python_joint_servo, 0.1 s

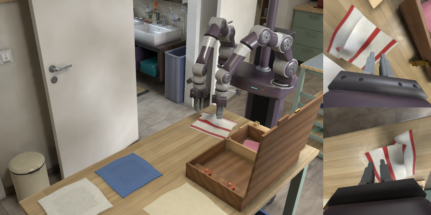R joints -15 34 16 90 3 38 -77, 484 -68 100, 1 4 -100, -100 1 -1, 20. L joints -17 25 32 82 0 41 -31, 470 64 102, 1 0 -100, 75 67 1, 18. Torso joints 763. Base. Camera 1729 918 953, -61 -63 -47, -72 70 0
right.servo_j([-0.264, 0.602, 0.284, 1.566, 0.050, 0.667, -1.336])
right.gripper.move(0.020)
left.servo_j([-0.298, 0.442, 0.555, 1.426, -0.003, 0.710, -0.542])
left.gripper.move(0.018)
torso.move(0.763)
base.move(0.000, 0.000, 0.000)

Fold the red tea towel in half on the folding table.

right.servo_j([-0.266, 0.618, 0.277, 1.545, 0.036, 0.678, -1.323])
left.servo_j([-0.297, 0.470, 0.544, 1.396, -0.008, 0.716, -0.705])
